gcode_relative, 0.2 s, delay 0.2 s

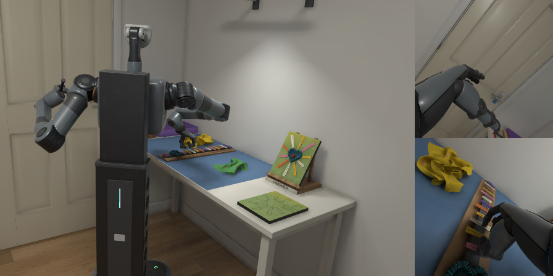R 546 -227 48, 0 -2 -100, 48 -88 2, 12, tips 18 26 107, 26 66 109, 6 44 75, -13 40 67. L 365 422 381, 91 -40 -12, -41 -90 -11, 96, tips 17 13 122, 29 -106 123, 6 -107 125, -18 -107 121. Camera -1472 -352 683, 96 0 -27, 3 -100 8

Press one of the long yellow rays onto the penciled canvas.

T1 G91 G1 X0.5 Y0.3 Z-6.6
